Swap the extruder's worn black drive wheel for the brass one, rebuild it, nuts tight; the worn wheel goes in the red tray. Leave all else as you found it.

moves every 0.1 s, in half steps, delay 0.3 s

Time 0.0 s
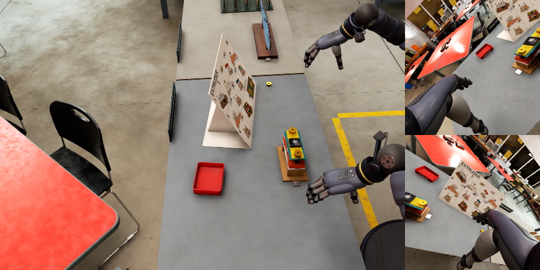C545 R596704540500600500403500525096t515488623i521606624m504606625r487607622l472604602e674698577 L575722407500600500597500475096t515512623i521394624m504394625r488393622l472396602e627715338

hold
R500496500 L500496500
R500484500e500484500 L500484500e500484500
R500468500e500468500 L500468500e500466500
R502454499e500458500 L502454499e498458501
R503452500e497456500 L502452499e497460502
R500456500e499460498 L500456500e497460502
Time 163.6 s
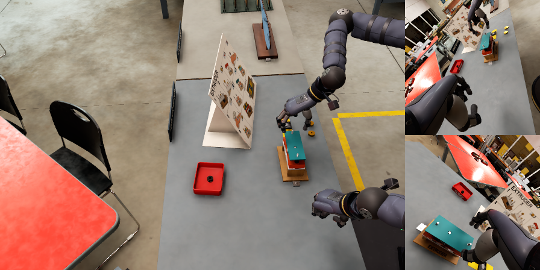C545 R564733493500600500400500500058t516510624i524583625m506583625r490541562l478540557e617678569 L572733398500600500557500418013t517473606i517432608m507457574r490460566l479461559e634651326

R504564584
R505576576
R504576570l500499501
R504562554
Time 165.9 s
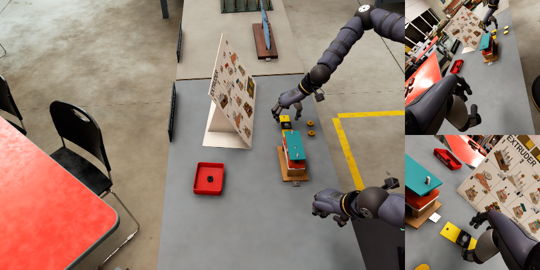C545 R567761533500600500400500500055t515512624i524582625m506582625r490541566l478539559e645686588 L572733399500600500557500418013t517473606i517432608m507457574r490460566l479461559e634651326

R500512500t500497500r500500501
hold
Ri500501500m500501500l500500501
Rm500501500
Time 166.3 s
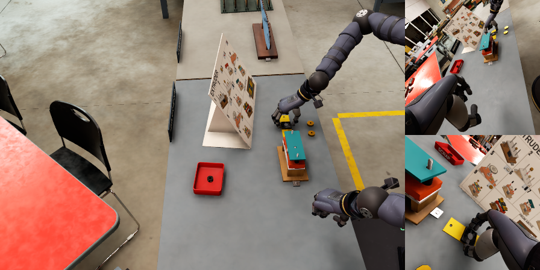C545 R567768533500600500400500500040t515521624i523576626m506576625r490540565l479539558e644690587 L572733399500600500557500418013t517473606i517432608m507457574r490460566l479461559e634651326

Rt500504500i500495500m500496500
R500498500500498498500t500505500m500495500
Rt500505500i500495500m500495500
R500500500500500500500t500504500i500494500m500495500
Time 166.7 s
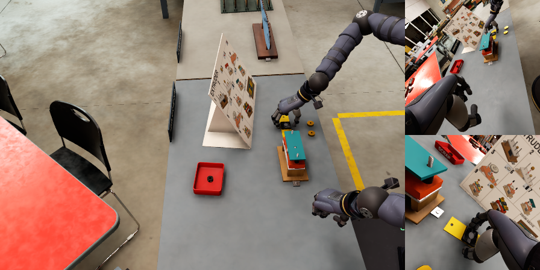C545 R567769533500600500400500500048t515515624i524578626m506578625r490541566l479539560e644691587 L572733399500600500557500418013t517473606i517432608m507457574r490460566l479461559e634651326

Rt500504500m500495500
Rt500499500i500499500m500499500
Rt501508499i500497499m500498499r500500499l500500499
Rt501516497i499494498m500495498r500500497l500500497
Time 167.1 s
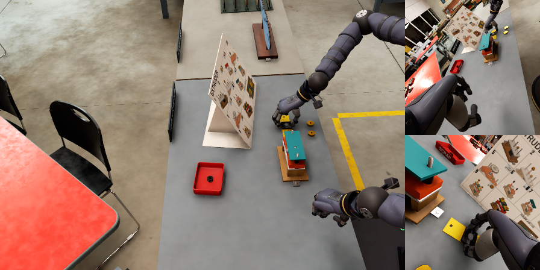C545 R567769533500600500400500500038t515519624i524572626m506572625r490541566l479539560e644690587 L572733399500600500557500418013t517473606i517432608m507457574r490460566l479461559e634651326

R500498500t502522495i499491498m500492497l501500497
R500488500t501520495i499490498m499491497r500500497
R500472498t502520495i499489498m499490497r500500497l501501497
R499448492
R498426486r500500497l500500498
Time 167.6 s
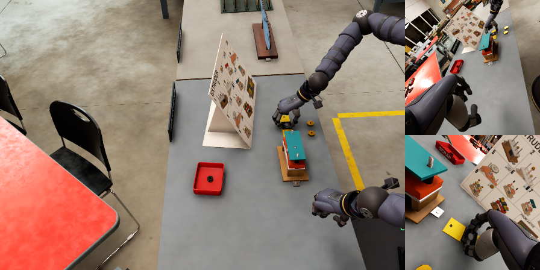C545 R567769533500600500400500500035t515521624i524571625m507572625r490540564l479539557e644690587 L572733399500600500557500418013t517473606i517432608m507457574r490460566l479461559e634651326

R499414472r500500497l500500498e488460501
R499414458
R498416446t501520495r500501497l500501498
R495424436
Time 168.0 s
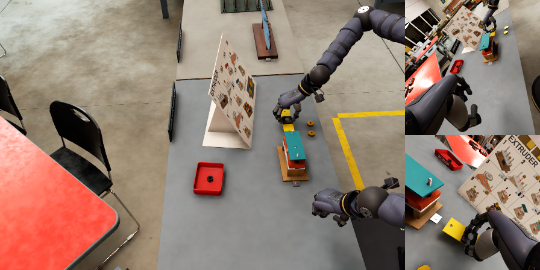C545 R566758531500600500400500500035t515521624i524571626m506571625r490540561l479540555e644686588 L572733399500600500557500418013t517473606i517432608m507457574r490460566l479461559e634651326

R495442424
R496464412r500501499l500501499e431484458
R495484404
R495500400
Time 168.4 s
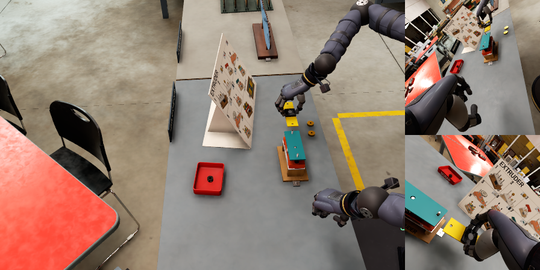C545 R566740520500600500400500500035t515521624i524571626m506571625r490541557l479541552e637679585 L572733399500600500557500418013t517473606i517432608m507457574r490460566l479461559e634651326

R495506402r499501499
R496508408e436508433
R498506428
R499504452
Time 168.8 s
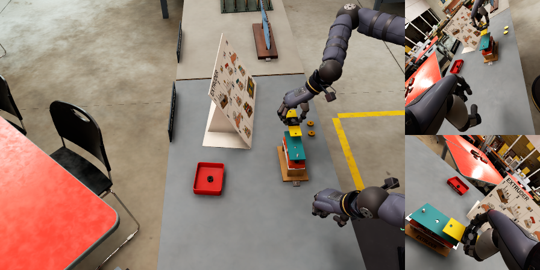C545 R565735499500600500400500500035t515521624i524571626m506571625r490542557l478541551e622678574 L572733399500600500557500418013t517473606i517432608m507457574r490460566l479461559e634651326

R499502476498502500500
hold
hold
hold
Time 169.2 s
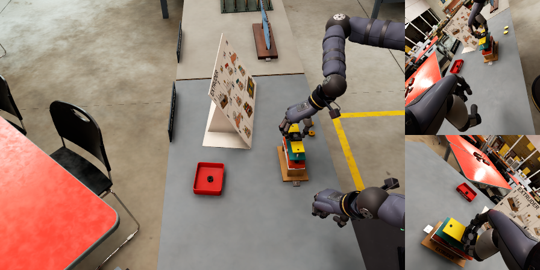C545 R564737483500600501400500500035t515521624i524571626m506571625r490543556l478542551e611680562 L572733398500600500557500418013t517473606i517432608m507457574r490460566l479461559e634651326

hold
hold
hold
R500504502
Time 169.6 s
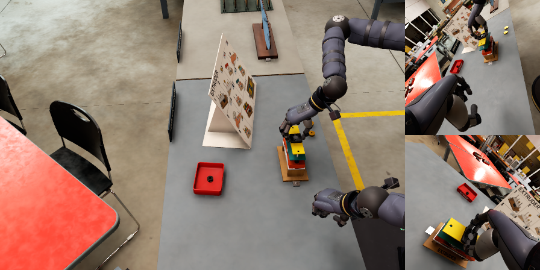C545 R564737482500600500400500501035t515521624i524571626m506571625r490543556l478542551e610681561 L572733399500600500557500418013t517473606i517432608m507457574r490460566l479461559e634651326

R500506502498500502500
R500508500
R500508500
R502510500
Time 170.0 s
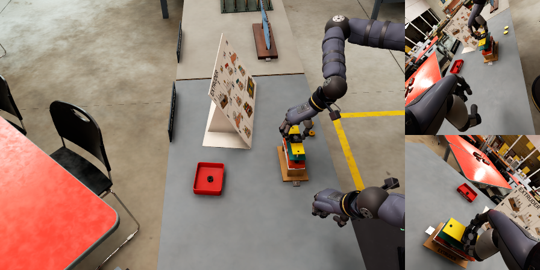C545 R564737482500600500400500501035t515521624i524571626m506571625r490543556l478542551e610681561 L572733399500600500557500418013t517473606i517432608m507457574r490460566l479461559e634651326

R502510500
R500510500
R500510500
R500508500
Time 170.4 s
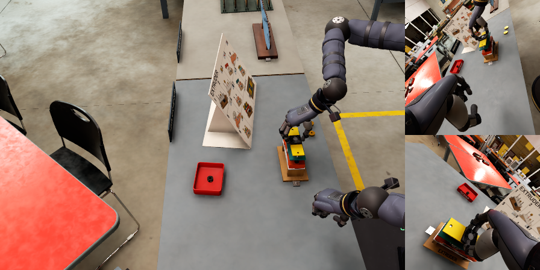C545 R564739482499600499400499501035t515521624i524571626m506571625r490543556l478542551e611682561 L572733399500600500557500418013t517473606i517432608m507457574r490460566l479461559e634651326

R500508500
R500510500
hold
R500502502
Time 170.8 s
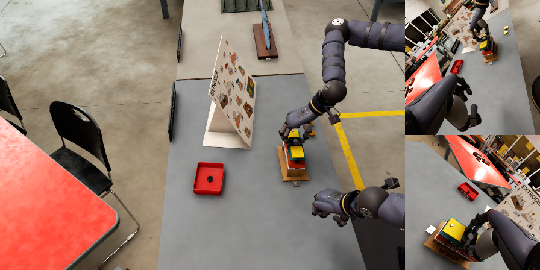C545 R564741482499600499400499501035t515521624i524571626m506571625r490543556l478542551e611684561 L572733399500600500557500418013t517473606i517432608m507457574r490460566l479461559e634651326

hold
hold
hold
hold
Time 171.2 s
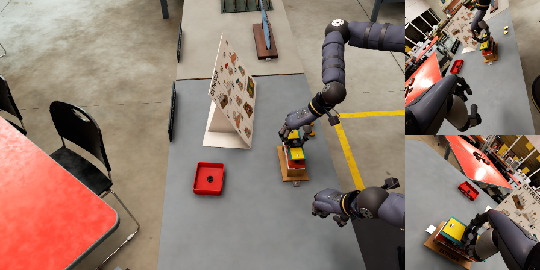C545 R564743482499600499400499501035t515522624i524571626m506571625r490543556l478542551e611684561 L572733399500600500557500418013t517473606i517432608m507457574r490460566l479461559e634651326

R500502500
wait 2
Rt501510498i499494499m500495499
Rt501500500i500499500m500499500
Rt500499500i500502500m500501500
R502496500t500498500i500503500m500503500
R502482500t500497500i500504500m500504500
R502466504t500497500i500503500
R510456519502492500500t500498500i500503500m500502500r500499502l500499501e513464525
R520456538502482498500r501497503l500499504
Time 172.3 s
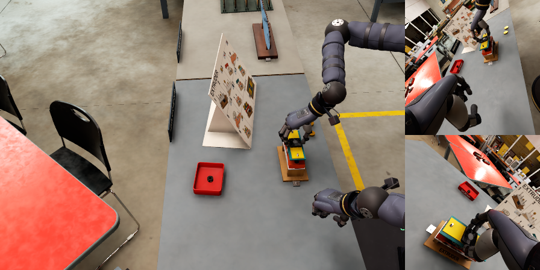C545 R564742482499600499400500501040t515519624i524574626m506574625r490543556l478542551e611684561 L572733399500600500557500418013t517473606i517432608m507457574r490460566l479461559e634651326

R531474561502472498500m500501500r500498506l500499503
R541494578500466500500r500499504l501499505
R546504583500464500500r500500503l500500503
R545510581500464500500r500500502l500500503e605486577
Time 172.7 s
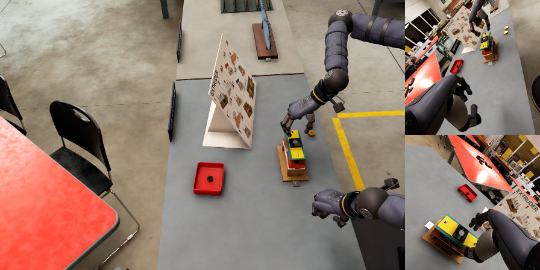C545 R567734488500600500400500491045t515517624i524577626m506576625r490540559l478540554e614678566 L572733398500600500557500418013t517473606i517432608m507457574r490460566l479461559e634651326

R543522580500462500500r500500502l500500502
R543534580500462498500r500500502
R543552578500466498500r500500502
R541566574500468500500r500500502
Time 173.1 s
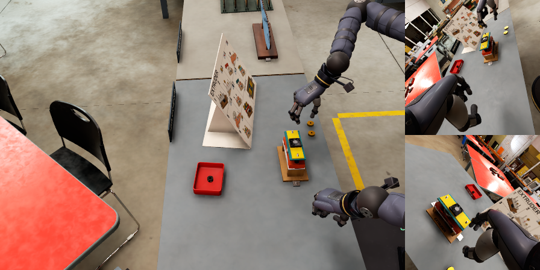C545 R577735506500600500406500465045t515517624i524577626m506577625r490540563l478540558e635676584 L572733399500600500557500418013t517473606i517432608m507457574r490460566l479461559e634651326

R538572570500468500500l501499501
R533570565500470500500
R526558549500476500500
R518540534502484500500e516500502
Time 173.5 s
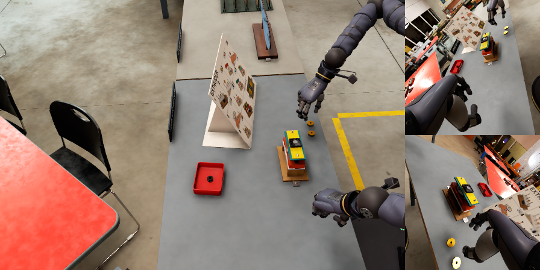C545 R586747523500600500419500442045t515517624i524577626m506577625r490540565l478540559e656677593 L572733399500600500557500418013t517473606i517432608m507457574r490460566l479461559e634651326

R510520519502490500500e506494501
R503506506
R500500500500500500500
R500500498
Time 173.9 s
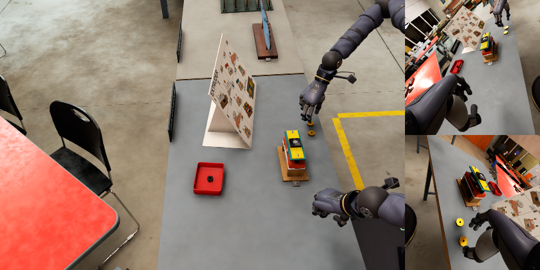C545 R592758532501600500428500430045t515517624i524577626m506577625r490540566l479539559e665678595 L572733399500600500557500418013t517473606i517432608m507457574r490460566l479461559e634651326

hold
R500502500t500504500i500495500m500496500
R498510502t500505500i500494500m500495500
R496518502t500505500i500494500m500495500
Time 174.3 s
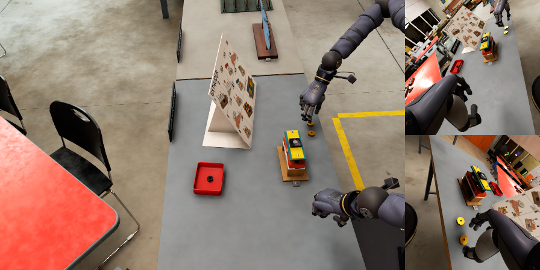C545 R592758533500600500429500430045t515517624i524577626m506577625r490540566l479539559e665678595 L572733399500600500557500418013t517473606i517432608m507457574r490460566l479461559e634651326

R498524502t500504500i500496500m500496500
R500524502t501500500i500498500m500499500
R500524500t500505499i500496499m500497499r500501499l500500499
R500524500t500502500i500499500m500499500r500501500l500500501
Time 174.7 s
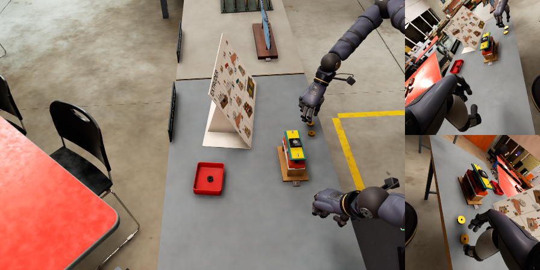C545 R591761533500600500429500430035t515521624i524571626m506572625r490540566l479539559e664679595 L572733399500600500557500418013t517473606i517432608m507457574r490460566l479461559e634651326

R500524500t500506499i500497499m500497499l500500499
R500520500t501512498i499494499m500494499r500500497l500501498
R500512500t500499500i500501500m500500501r500500501l501500500
Rm500502501l500500501
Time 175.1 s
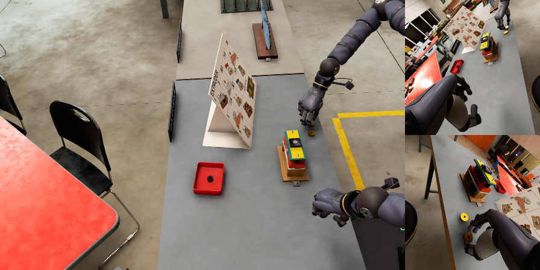C545 R591767533500600500429500430029t515525624i524568625m506569625r490541566l479539560e662681594 L572733399500600500557500418013t517473606i517432608m507457574r490460566l479461559e634651326

Rt499494502i500504501m500504501r500500502
Rt500497501m500502500
Rt500503500i500496500m500495500
Rt500507500i500494500
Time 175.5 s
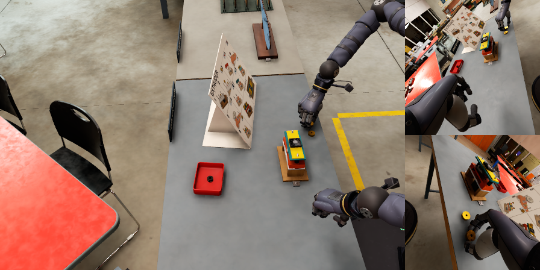C545 R591769533500600500429500430029t515525624i524569625m506569625r490541566l479539559e662682594 L572733399500600500557500418013t517473606i517432608m507457574r490460566l479461559e634651326

R500498500500498500500i500494500m500495500
Rt500505500i500494500m500494500
R500500500500500500500t500503499i500497499m500498499
R500500500t501510497i499495498m500496498r500500498l501500499
R500498500t502517495i499493498m500494497r500500497l501500497
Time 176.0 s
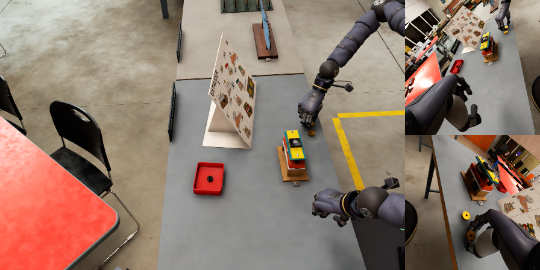C545 R591769533500600500429500429022t515528625i524565626m506565626r490541566l478539560e661682594 L572733399500600500557500418013t517473606i517432608m507457574r490460566l479461559e634651326

R500488500t502519494i499492497m500493497r500500497
R500472498i499490497m500492497r500500497l501500497
R495448489500496502500r500500497
R489426475500490500500m499491497r500500497l500500498
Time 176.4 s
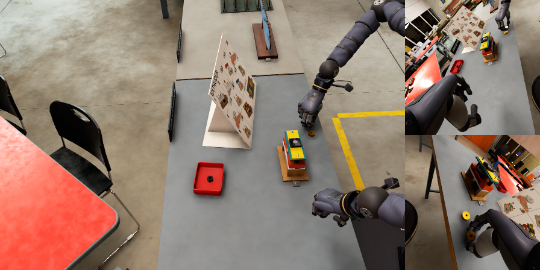C545 R591769533501600500429500429019t515529624i524564626m506563625r490541565l479539558e661682594 L572733399500600500557500418013t517473606i517432608m507457574r490460566l479461559e634651326

R483418454500482500500r500500497l500500498e473474497
R475420436500478500500e451472491
R470424431500474500500m500492497r500501497l500501498e436476483
R470428427500472500500e427476478
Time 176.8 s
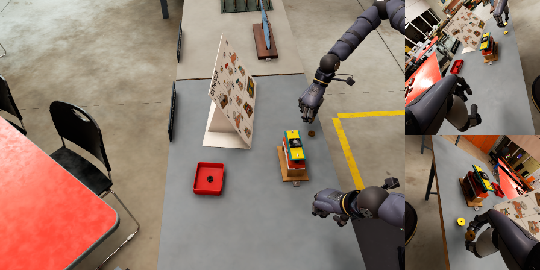C545 R590758531500600500432500427018t515530624i524564625m506563625r490540561l479539555e662679594 L572733399500600500557500418013t517473606i517432608m507457574r490460566l479461559e634651326

R467440419500470500500
R464456413500468498500r499501498l500501499
R461476408500464498500
R461494404498464500500e403506441
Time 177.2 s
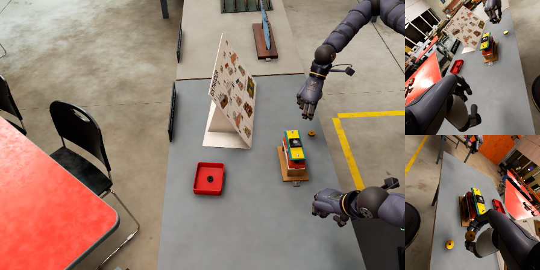C545 R584741516500600500447500415018t515530624i524564625m506563625r490541558l479540553e650673591 L572733399500600500557500418013t517473606i517432608m507457574r490460566l479461559e634651326

R461504402498464500500r500502499l500501499e406510430
R461504404500464502500e411514422
R461506406500464502500e420520418
R464506410498466500500e430524415
